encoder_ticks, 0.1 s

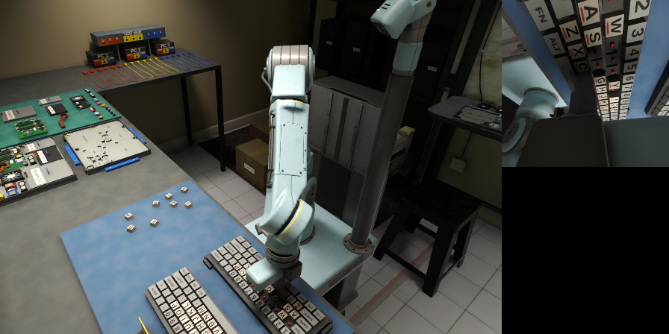R joints -15 10 29 123 -22 57 -57, 341 239 903, 0 0 -100, 100 -1 0, 0. Torso joints 377. Camera 672 555 1508, -52 -65 -56, -79 62 1
1875,2166,2373,3443,1797,2693,1403,0,377

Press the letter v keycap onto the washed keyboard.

1874,2170,2372,3446,1796,2690,1406,0,375
